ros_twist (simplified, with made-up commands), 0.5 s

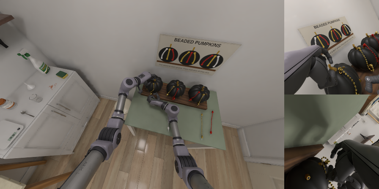R 624 -78 914, 97 25 1, -24 92 -31, 11, tips 16 28 109, 23 65 110, 5 43 74, -11 40 66, -27 38 59. L 686 -73 1004, 28 -49 -83, -61 58 -55, 10, tips 16 -28 109, 23 -65 109, 5 -43 74, -11 -40 66, -27 -37 60. Base. Head 0 60. Camera 227 0 1592, 50 0 -87, 0 -100 0

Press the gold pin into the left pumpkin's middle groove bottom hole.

right_twist: {linear: {x: 0.002, y: -0.023, z: 0.012}, angular: {x: 0.23, y: 0.43, z: -0.52}}
right_gripper: {position: 0.011}
right_thumb: {thumb_x: 0.000, thumb_y: 0.000, thumb_z: 0.000}
right_index: {index_x: 0.000, index_y: 0.000, index_z: 0.000}
right_middle: {middle_x: 0.000, middle_y: 0.000, middle_z: 0.000}
right_ring: {ring_x: 0.000, ring_y: 0.000, ring_z: 0.000}
right_little: {little_x: 0.000, little_y: 0.000, little_z: 0.000}
left_twist: {linear: {x: 0.103, y: 0.040, z: -0.045}, angular: {x: 0.51, y: -0.44, z: -0.01}}
left_gripper: {position: 0.011}
left_thumb: {thumb_x: 0.000, thumb_y: 0.000, thumb_z: 0.000}
left_index: {index_x: 0.000, index_y: 0.000, index_z: 0.000}
left_middle: {middle_x: 0.000, middle_y: 0.000, middle_z: 0.000}
left_ring: {ring_x: 0.000, ring_y: 0.000, ring_z: 0.000}
left_little: {little_x: 0.000, little_y: 0.000, little_z: 0.000}
cmd_vel: {linear: {x: 0.000, y: 0.000}, angular: {z: 0.000}}
head: {pan: 0.00, tilt: 0.00}
